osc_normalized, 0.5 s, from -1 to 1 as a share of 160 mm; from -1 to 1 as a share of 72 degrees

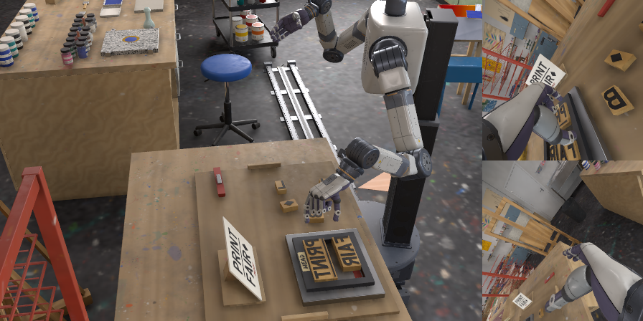R 436 -72 360, 10 98 -14, 93 -15 -35, 96, tips 15 -12 123, 21 106 124, 4 106 125, -13 107 122, -28 104 102. L 255 695 97, -3 35 -94, -94 -32 -9, 48, tips 15 -4 124, 15 -90 125, 7 -44 74, -10 -41 64, -21 -39 59. Base. Camera 292 1808 1092, 14 -80 -58, -99 -16 -2

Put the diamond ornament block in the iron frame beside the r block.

[0.000, 0.000, 0.000, 0.000, 0.000, 0.000, -1.00, 0.000, 0.000, 0.000, 0.000, 0.000, 0.000, 0.000, 0.000, 0.000, 0.000, 0.000, 0.000, 0.000, 0.000, 0.000, 0.442, -0.550, -0.074, 0.038, 0.059, 0.069, -0.01, 0.000, 0.000, 0.000, 0.000, 0.000, 0.000, 0.000, 0.000, 0.000, 0.000, 0.000, 0.000, -0.003, 0.001, 0.007, 0.000, 0.000, 0.000]
